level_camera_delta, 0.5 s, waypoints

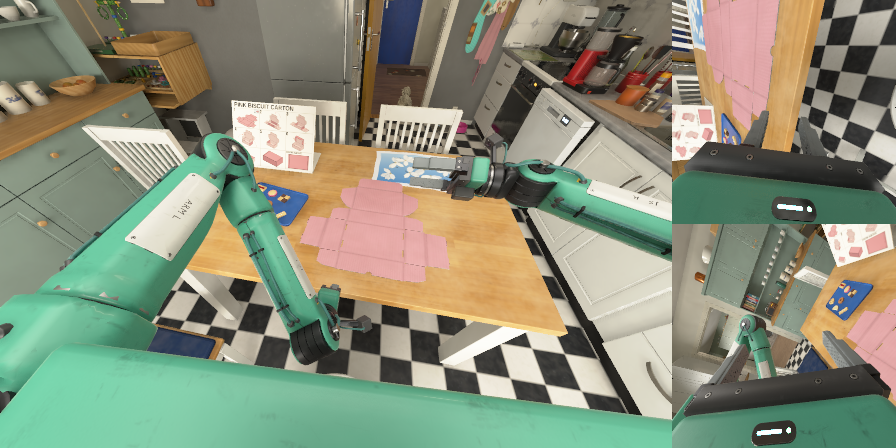R 177 297 408, -95 10 30, 26 79 55, 110. L -9 601 257, 15 71 68, -16 70 -69, 45. Base. Head 6 49. Camera 684, 0 75 66, 100 0 0

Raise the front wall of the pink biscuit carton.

R526544617378561578500 L500500500 B500500500 E499500
